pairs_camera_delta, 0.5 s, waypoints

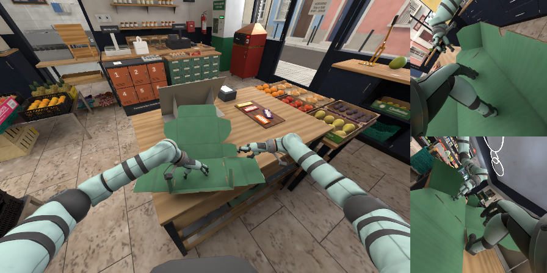R 176 88 645, -55 49 68, -83 -40 -39, 30, tips 13 10 91, 13 68 91, 5 37 62. L -42 176 615, 1 73 68, -98 13 -12, 81, tips 14 7 103, 18 -89 104, 4 -90 105. Base. Camera 1417, 0 -74 -67

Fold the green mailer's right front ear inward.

R: position x=+0 y=-47 z=+50 rotation rx=+1.9 ry=-4.3 rz=-0.2 grip=+1 thumb thumb_x=+0 thumb_y=+0 thumb_z=+0 index index_x=+0 index_y=+1 index_z=+0 middle middle_x=+0 middle_y=+0 middle_z=+0 | L: position x=-1 y=+4 z=+4 rotation rx=-0.5 ry=-1.0 rz=+0.8 thumb thumb_x=+0 thumb_y=-2 thumb_z=+0 index index_x=+0 index_y=+0 index_z=+0 middle middle_x=-1 middle_y=+2 middle_z=+1 | base forward=+0 left=+0 turn_left=+0.0
